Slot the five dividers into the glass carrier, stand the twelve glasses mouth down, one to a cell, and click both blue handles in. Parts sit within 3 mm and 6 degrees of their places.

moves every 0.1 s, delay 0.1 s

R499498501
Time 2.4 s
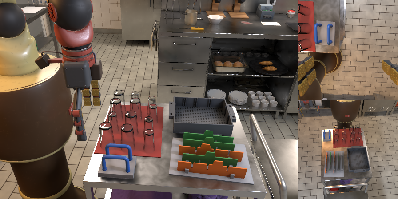C533 R461600383500600500502500400132e404465444

B501504500
B505515500
B509530500
B514543500
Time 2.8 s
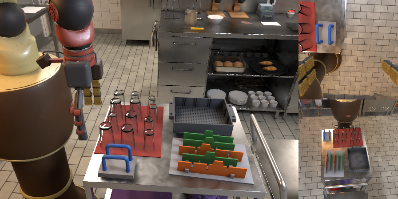C533 R461600386500600501502501400132e405465446

B516553500
B518558500
B518557500
B516551500
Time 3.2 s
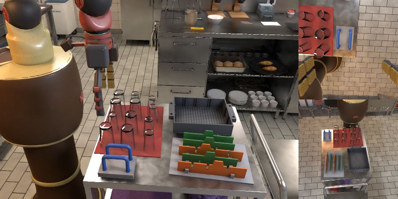C533 R468599410500600500502500400132e411465467

B512540501
R497500496 B508527501
hold
hold
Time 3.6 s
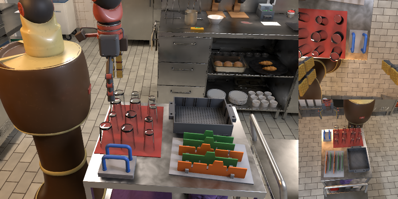C533 R473599425500600500502500400132e416465483

hold
hold
hold
hold
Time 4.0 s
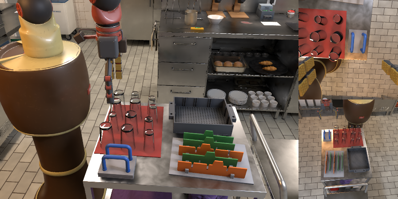C533 R472600423500600501502501400132e416465484

hold
hold
hold
R502500500500504500460
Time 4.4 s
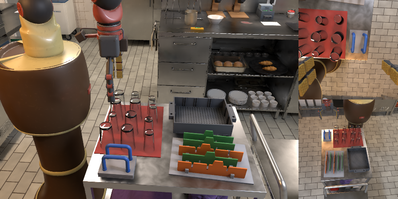C533 R472600424500600500502500400132e416465484

R507503502500510500460
R516507502500520500460
R523510502500528500500
R528513501500534500460
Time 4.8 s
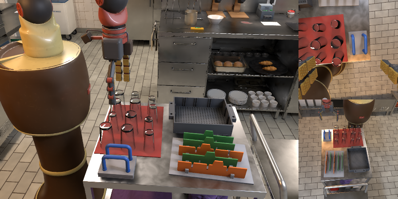C533 R477602424500600500482500402125e419467483

R530515501499537499460
R530515501499539499460
R530514502500539499460
R530514502500539499460
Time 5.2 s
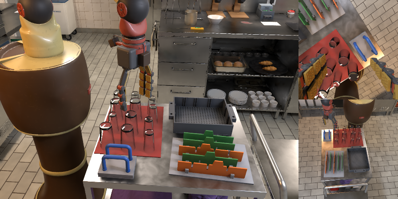C533 R490609424499600500434500424092e428472479

R531515502500539499460
R531515501500539499460
R531515501500539499460
R531515501499539499460
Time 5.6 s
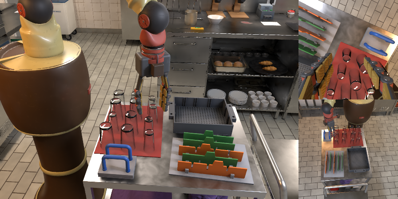C533 R503616424499600501404500471063e438479475

R531515502499539499463
R531514502500539499500
R531514501500540499500
R531515501499540499500
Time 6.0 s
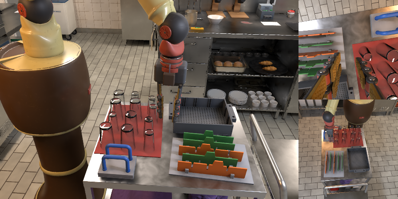C533 R517623424500600501403499526028e448487472

R531515501499539499500
R531515502500539499500
R531514501500540499500
R531515501499540499500
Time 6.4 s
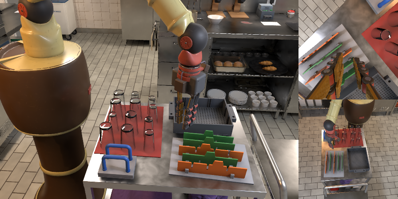C533 R530630424500600501432499573022e457497470

R531515501499539499500
R530514501499538499500
R527513501500535499500
R523511502500529499500
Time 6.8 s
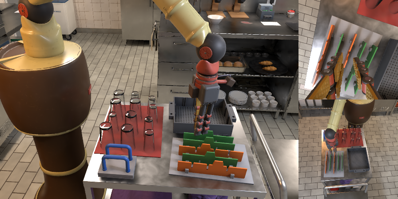C533 R543637424499600500481500598022e466508469

R517507501499523499500
R511504501499516499500
R507502501500511499500
R504500501500506499500
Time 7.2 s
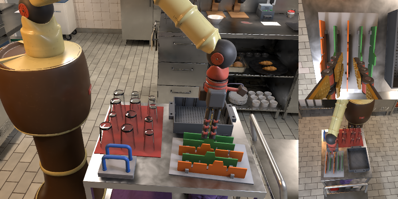C533 R550640424500600500510500599022e471515468

R501499501500503499500
R500498501
hold
hold
hold
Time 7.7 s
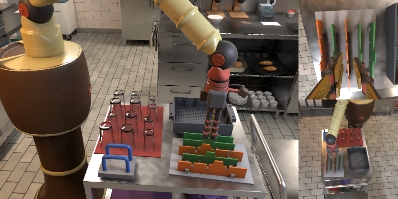C533 R551641424500600500515499599022e471516468

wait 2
R498496502
hold
R498496502
hold
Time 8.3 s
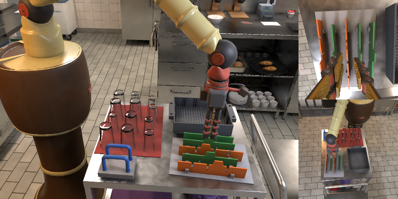C533 R551640424501600500515500599022e471516468

hold
R499499501
R497503501
R496509500
R494520499
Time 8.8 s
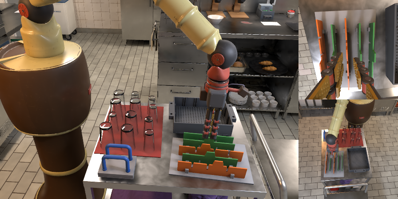C533 R551641424500600500515500599022e471516468

R493527498499500501500
R494528498
R497523500
R498516501
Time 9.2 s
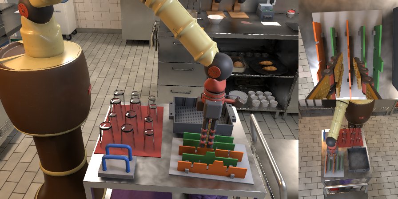C533 R549651423499600500515500599022e473522467

R498510502500500499478
R499504501
R498502501
hold
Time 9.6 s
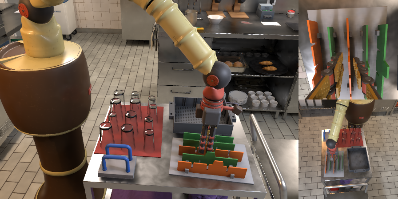C533 R549657423500600500515500599022e474525466

hold
hold
hold
hold
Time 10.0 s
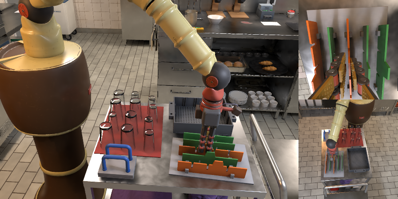C533 R549657423500600500515500599006e474526466

hold
R499490500
R499480501
R499463501
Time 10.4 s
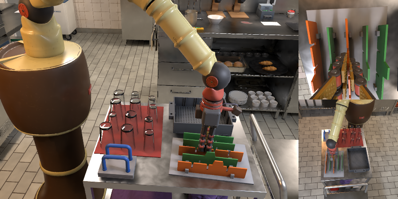C533 R549657423500600500515500599003e474525466

R498452502499498500500
R500452508500489500500
R501464516500479501500
R503480523500470501500
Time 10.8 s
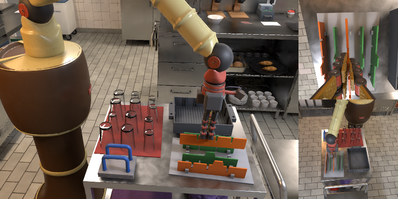C533 R549641424501600499509500600003e470514469

R504492528500464501500
R504498529501461501500
R504498529501460500500
R502498529501460500500
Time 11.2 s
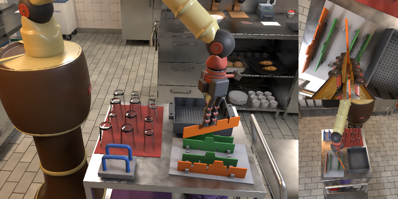C533 R551636434500600499462500592003e471510474

R502498530500460500500
R504497529500460500500
R504498530501460500500
R504498529501460500500
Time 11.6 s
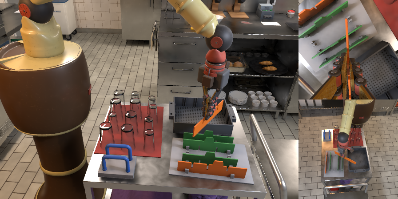C533 R553636446500600499418500557003e472507480

R503498529500460500500
R503498529500460500500
R503498529501460500500
R503498529501460500500
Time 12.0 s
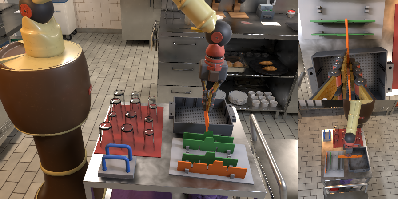C533 R555636457500600499400500503003e472506486

R504498529501460500500
R504498529500460500500
R503498529500460500500
R503498529500461500500
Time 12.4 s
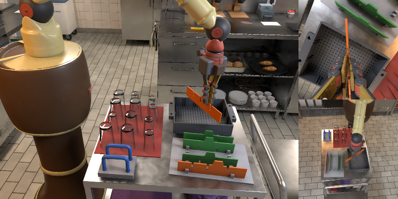C533 R557636469500600500414500449003e474505492

R503498529501461500500
R503498528501461500500
R503499528501462500500
R502502523500467500500
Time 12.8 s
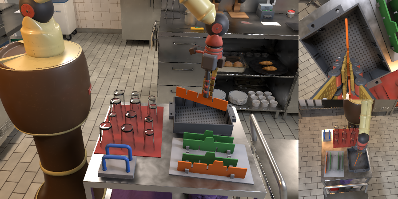C533 R558636481500600500455500411003e475504498

R502506518500475500500
R500509511500485500500
R500509505501493499500
R499506501
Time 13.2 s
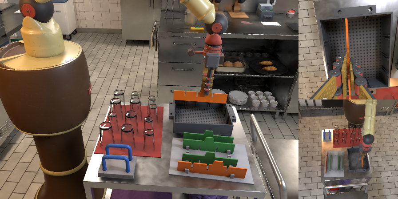C533 R560639488499600500490500401003e476506502

R498503499
R498500500500500500500
hold
hold
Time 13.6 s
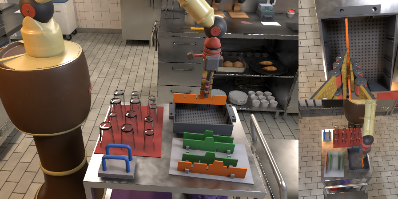C533 R560642488500600501492501400003e477507502

R500498500499500500500
R499498500
hold
hold
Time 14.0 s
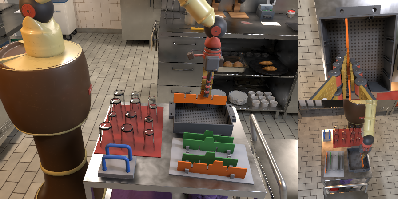C533 R560642489500600500492500400003e477507502

hold
hold
R499498499
hold
hold
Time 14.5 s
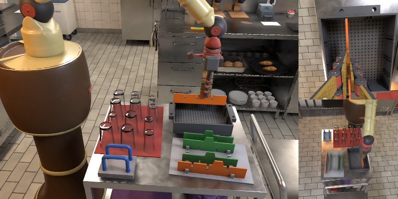C533 R560642488500600500492500400003e477507502

hold
R502500502500499500500
R505503503
R505507503
R502509501
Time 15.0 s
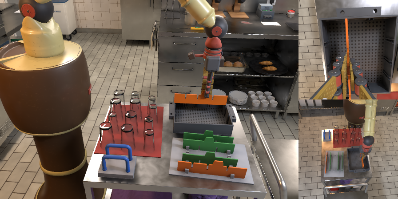C533 R561642489500600500493500400003e478508502

R499510500
R497511500
R498513500
R499513500
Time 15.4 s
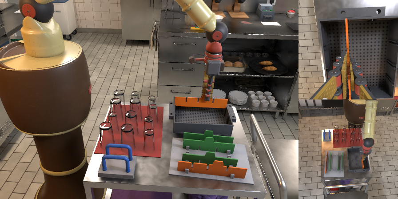C533 R562647489500600500493500400003e479512502

R499513500
R499513500
R499512500
R499509500
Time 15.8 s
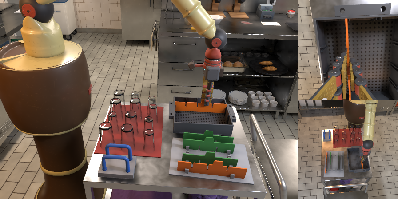C533 R562653489499600500493500400003e481516502

R499506500
R498503501
hold
R499500501
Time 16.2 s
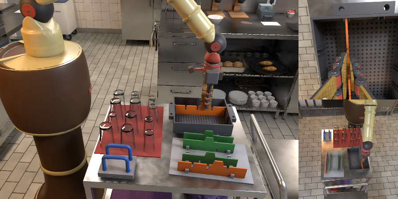C533 R562657489500600500493500400003e482518502

hold
hold
R499499500500500500514
R499498500500500500508
hold
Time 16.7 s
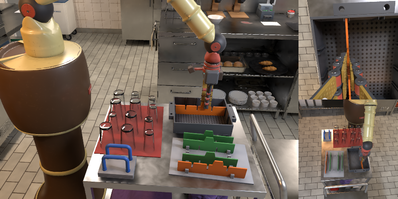C533 R562657489500600500493500400003e482518502

hold
hold
hold
hold
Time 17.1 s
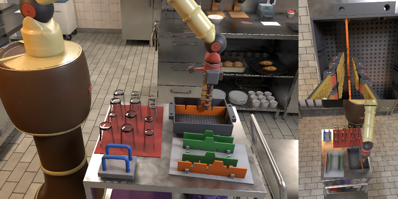C533 R562657489500600500493500400014e482518502

hold
hold
R499492501
R499484500
R498472495
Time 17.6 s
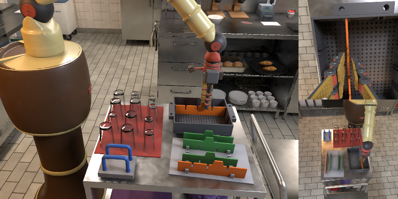C533 R562655489500600500493500400014e482518502

R497468486500500500508
R498472471
R496484457501501500500
R496494444501502500500
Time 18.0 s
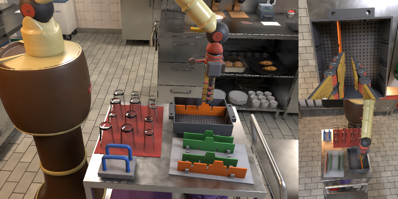C533 R561644481500600499493499400014e479511499

R496498437500502501500
R496498434499502500500
R495498434499502500500
R494497435
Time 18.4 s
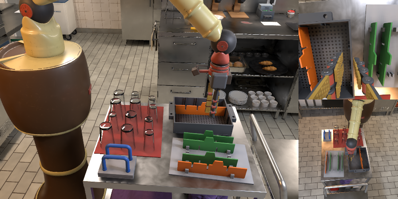C533 R560644455500600500490500400022e477514486

R495497436500502500500
R496497436
R495499437499502500500
R496498442
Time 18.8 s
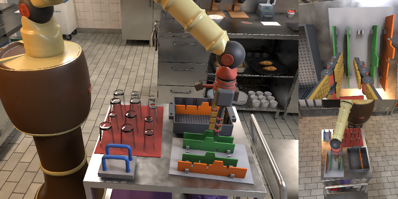C533 R558644428499600501488501401022e476521472

R496497450499502499500
R497497462
R496498472
R498498482
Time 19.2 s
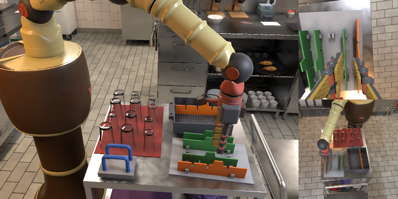C533 R557644409500600501486501401022e475531461

R498498489
R499497494499501500500
R498498497
hold
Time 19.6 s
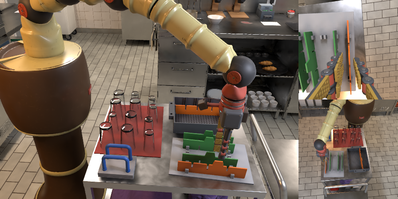C533 R557644404500600500485500401022e475535458

hold
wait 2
R498498502
R498498503
hold
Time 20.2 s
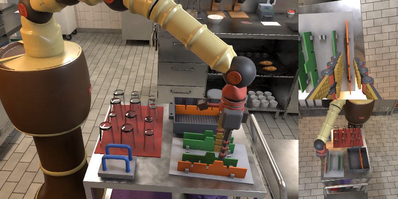C533 R557644403500600500485500401022e475535458

hold
hold
R499502501
R499507501
R499516501500499500500
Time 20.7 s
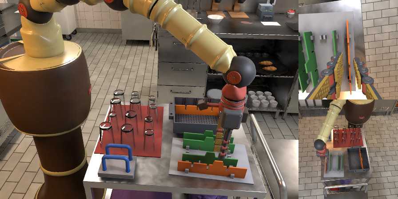C533 R557644404500600500485500401022e475535458

R500521500
R499522501
R499517501
R498510501499500499500
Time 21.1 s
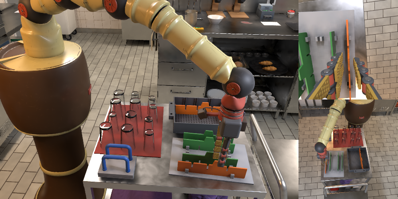C533 R557653403499600501486500401022e476542457

R497507502499500499478
R498503502
hold
R499499501
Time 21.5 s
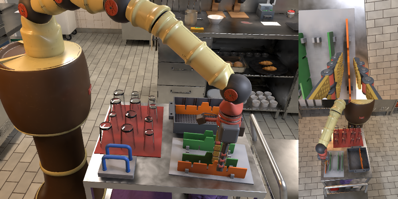C533 R557657403500600500486500401022e476544457

hold
hold
hold
hold
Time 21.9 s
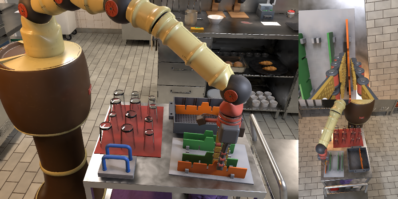C533 R558657403500600500486500401005e476544457

hold
R498490501
R498479501
R499462501
